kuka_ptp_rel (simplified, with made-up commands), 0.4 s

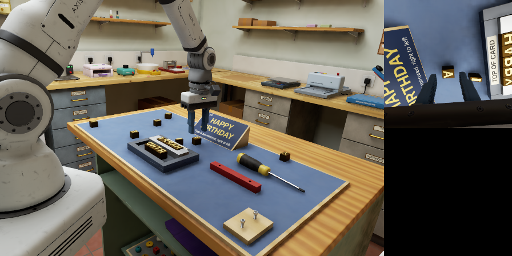R joints 21 33 106 -1 40 108, 545 -189 65, 0 -1 -100, -79 62 0, 40. Torso joints 542. Base. Camera -251 -420 360, 90 28 -33, 32 -95 5

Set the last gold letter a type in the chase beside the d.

PTP_REL {A1 0.02, A2 0.30, A3 -0.31, A4 -0.02, A5 0.17, A6 0.49}
